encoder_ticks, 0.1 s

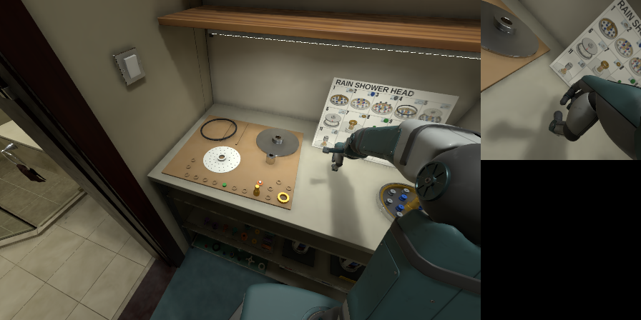R joints 6 13 113 19 0, 589 -40 42, -3 0 -100, 99 -10 -3, 8, tips 18 30 106, 18 64 108, 6 44 74. Torso joints 478. Base. Camera 18 193 581, 68 17 -72, 24 -97 0
2115,2199,3331,2259,2042,8,18,30,106,18,64,108,6,44,74,478,0,0,2048

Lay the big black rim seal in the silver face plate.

2047,2213,3306,2272,2050,8,18,30,106,18,63,108,6,43,75,478,0,0,2048
